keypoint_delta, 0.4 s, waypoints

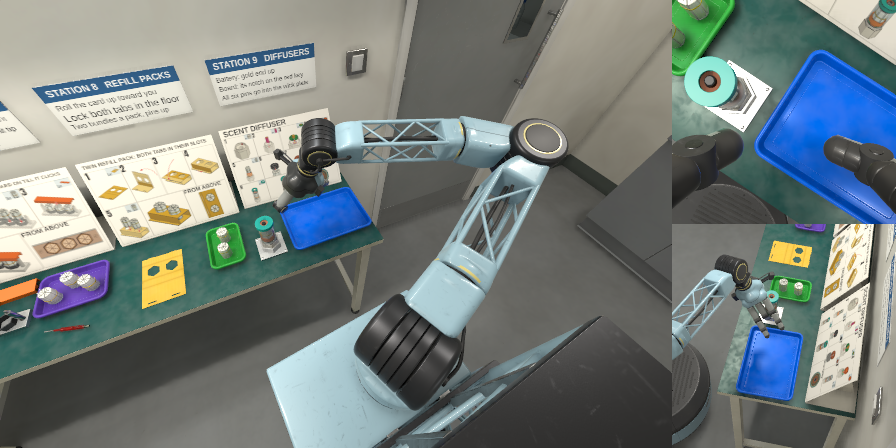R -132 631 593, -34 91 24, 59 1 81, 60, tips 0 -43 167, 30 122 159, 0 41 169, -30 124 158. Camera 843, 0 79 62, 100 0 0

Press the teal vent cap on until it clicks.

done
